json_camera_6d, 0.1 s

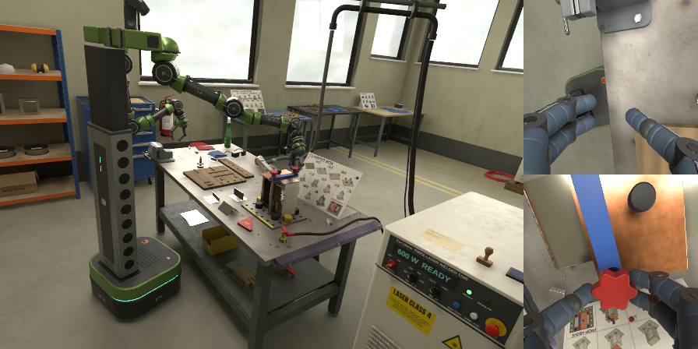R 190 -33 1785, -10 92 37, -46 -37 81, 32, tips 0 -24 144, 12 26 146, -12 26 146. L -605 -256 2270, -36 91 22, 83 20 51, 30, tips 0 24 146, 12 -23 147, -12 -23 147. Base. Camera 1617, 10 -93 -36
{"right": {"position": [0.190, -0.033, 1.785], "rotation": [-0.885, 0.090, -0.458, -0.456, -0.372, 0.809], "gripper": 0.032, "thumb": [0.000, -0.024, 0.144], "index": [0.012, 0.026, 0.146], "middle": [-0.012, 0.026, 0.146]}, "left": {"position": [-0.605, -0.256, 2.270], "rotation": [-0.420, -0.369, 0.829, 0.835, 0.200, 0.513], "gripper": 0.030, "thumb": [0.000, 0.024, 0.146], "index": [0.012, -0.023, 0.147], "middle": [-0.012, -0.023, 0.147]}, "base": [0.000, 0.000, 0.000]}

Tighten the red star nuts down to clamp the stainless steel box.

{"right": {"position": [0.189, -0.034, 1.785], "rotation": [-0.832, 0.127, -0.540, -0.547, -0.353, 0.759], "gripper": 0.018, "thumb": [0.000, -0.008, 0.139], "index": [0.012, 0.013, 0.143], "middle": [-0.012, 0.014, 0.143]}, "left": {"position": [-0.605, -0.256, 2.270], "rotation": [-0.420, -0.369, 0.829, 0.835, 0.200, 0.512], "gripper": 0.030, "thumb": [0.000, 0.024, 0.146], "index": [0.012, -0.023, 0.147], "middle": [-0.012, -0.023, 0.146]}, "base": [0.000, 0.000, 0.000]}
